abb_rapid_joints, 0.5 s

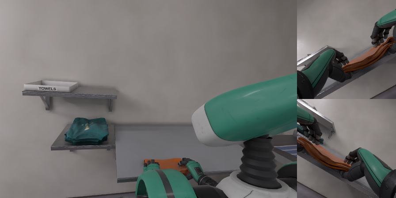R joints 60 53 -83 126 -42 -62 102, 546 -72 844, 77 21 -60, 60 8 80, 31, tips 15 24 125, 21 69 126, 4 70 125, -13 70 121, -28 72 109. L joints 62 54 -87 126 -44 -64 105, 542 74 845, 79 -21 -58, -58 6 -81, 31, tips 15 -24 125, 21 -70 126, 4 -70 125, -12 -70 122, -27 -72 109. Torso joints 162. Base. Camera -156 306 1354, 96 -23 -19, -21 -97 9
T_ROB_R: MoveAbsJ [59.9,53.3,-83.0,126.0,-41.6,-61.7,102.2], vmax, fine, tool0;
T_ROB_R: g_MoveTo 31.0;
T_ROB_R: Set_thumb [15.5,23.6,124.6];
T_ROB_R: Set_index [21.0,68.9,125.7];
T_ROB_R: Set_middle [4.0,70.3,125.5];
T_ROB_R: Set_ring [-12.8,70.4,121.3];
T_ROB_R: Set_little [-27.7,72.0,109.3];
T_ROB_L: MoveAbsJ [62.5,53.9,-86.9,126.4,-43.9,-63.9,105.5], vmax, fine, tool0;
T_ROB_L: g_MoveTo 31.2;
T_ROB_L: Set_thumb [15.0,-23.8,124.7];
T_ROB_L: Set_index [20.8,-69.5,125.6];
T_ROB_L: Set_middle [4.3,-70.5,125.2];
T_ROB_L: Set_ring [-12.2,-70.4,121.7];
T_ROB_L: Set_little [-27.4,-72.4,109.1];
Set_torso [162.3];
Set_base [0.0,0.0,0.0];

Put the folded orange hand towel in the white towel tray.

T_ROB_R: MoveAbsJ [60.8,53.7,-82.3,127.3,-37.3,-61.7,100.0], vmax, fine, tool0;
T_ROB_R: g_MoveTo 16.4;
T_ROB_R: Set_thumb [14.6,28.6,124.5];
T_ROB_R: Set_index [21.0,64.6,124.5];
T_ROB_R: Set_middle [4.0,65.1,125.3];
T_ROB_R: Set_ring [-12.8,65.2,121.3];
T_ROB_R: Set_little [-27.9,68.0,109.3];
T_ROB_L: MoveAbsJ [63.4,54.4,-86.3,127.8,-39.8,-63.7,103.3], vmax, fine, tool0;
T_ROB_L: g_MoveTo 16.8;
T_ROB_L: Set_thumb [15.2,-28.5,123.6];
T_ROB_L: Set_index [21.7,-65.0,125.6];
T_ROB_L: Set_middle [4.0,-64.4,125.2];
T_ROB_L: Set_ring [-13.2,-65.6,121.7];
T_ROB_L: Set_little [-27.4,-66.6,109.2];
